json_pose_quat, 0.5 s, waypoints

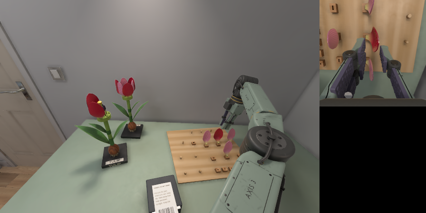R 844 -206 147, -12 17 -98, 94 35 -5, 24. Base. Head 14 31. Camera 243 22 591, 83 21 -52, 24 -97 0
{"arm": {"position": [0.844, -0.206, 0.147], "rotation": [0.100, -0.569, -0.815, -0.037], "gripper": 0.024}, "base": [0.000, 0.000, 0.000], "head": [0.244, 0.549]}

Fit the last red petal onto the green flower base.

{"arm": {"position": [0.843, -0.216, 0.149], "rotation": [0.144, -0.661, -0.730, -0.098]}, "head": [0.242, 0.549]}
